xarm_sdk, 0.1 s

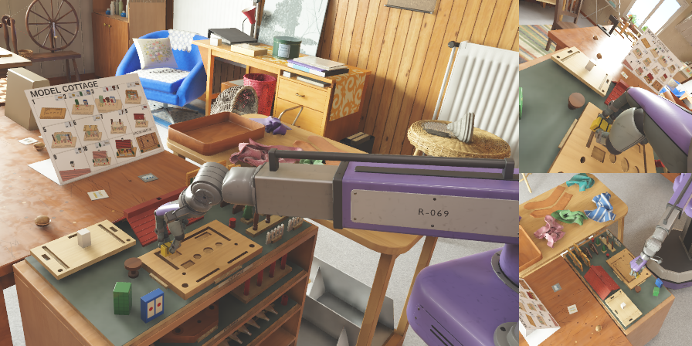R 564 482 89, 0 1 -100, 93 36 0, 13, tips 15 34 121, 24 62 123, 6 62 123, -8 28 66, -17 30 58. Base. Camera -254 709 692, 80 -42 -43, -42 -90 10
arm.set_servo_cartesian([563.6, 481.8, 88.6, 179.9, -0.4, 110.9])
arm.set_gripper_position(121)
arm.move_thumb(15.4, 33.9, 121.5)
arm.move_index(23.9, 62.2, 122.7)
arm.move_middle(6.4, 62.1, 122.6)
arm.move_ring(-7.6, 28.2, 65.6)
arm.move_little(-16.9, 30.3, 57.7)
base.move(0.0, 0.0, 0.0)

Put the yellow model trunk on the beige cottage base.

arm.set_servo_cartesian([557.7, 446.4, 76.3, 179.9, -0.3, 114.2])
arm.set_gripper_position(1)
arm.move_thumb(17.1, 48.1, 116.2)
arm.move_index(22.7, 54.5, 120.8)
arm.move_middle(5.9, 54.3, 119.6)
arm.move_ring(-7.6, 28.4, 63.6)
arm.move_little(-16.3, 31.0, 57.8)
